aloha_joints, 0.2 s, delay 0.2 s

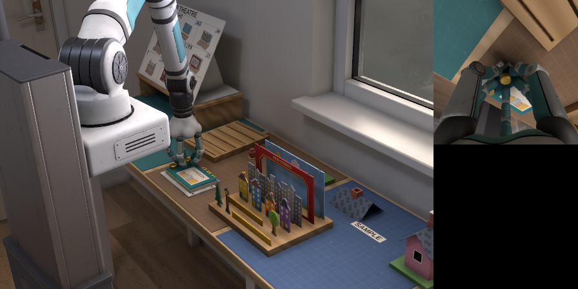R joints -34 59 102 0 19 141, 466 279 38, 0 0 -100, -29 -96 0, 33, tips 0 -25 146, 23 -8 146, 14 20 146, -14 20 146, -23 -8 146. Torso joints 847. Base. Camera -497 -1113 929, 55 71 -45, 77 -63 -5
[-0.600, 1.028, 1.782, 0.006, 0.332, 2.463, 0.21, 0.000, -0.025, 0.146, 0.023, -0.008, 0.146, 0.014, 0.020, 0.146, -0.014, 0.020, 0.146, -0.023, -0.008, 0.146, 0.847, 0.000, 0.000, 0.000]

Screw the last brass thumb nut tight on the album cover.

[-0.603, 1.028, 1.782, -0.007, 0.334, 1.643, 0.21, 0.000, -0.024, 0.146, 0.023, -0.008, 0.146, 0.015, 0.020, 0.146, -0.014, 0.020, 0.146, -0.023, -0.008, 0.146, 0.847, 0.000, 0.000, 0.000]
